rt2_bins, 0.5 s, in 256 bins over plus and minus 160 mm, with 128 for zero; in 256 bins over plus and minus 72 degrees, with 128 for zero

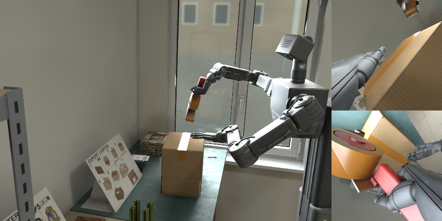R 526 -366 1333, 98 -3 -19, -14 52 -84, 0, tips 20 29 105, 17 40 99, 8 23 83, 0 17 72, -11 20 69. L 459 -153 1073, 41 -22 -89, -77 44 -47, 24, tips 47 -87 62, 22 -120 81, 4 -128 86, -15 -122 82, -33 -103 72. Base. Camera 585 1476 1714, 5 -96 -26, -100 -6 2

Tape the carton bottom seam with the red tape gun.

0 123 133 131 128 128 128 255 128 128 128 128 128 128 128 128 128 128 128 128 128 128 128 124 132 130 128 128 128 178 128 128 128 128 128 128 128 128 128 128 128 128 128 128 128 136 117 130
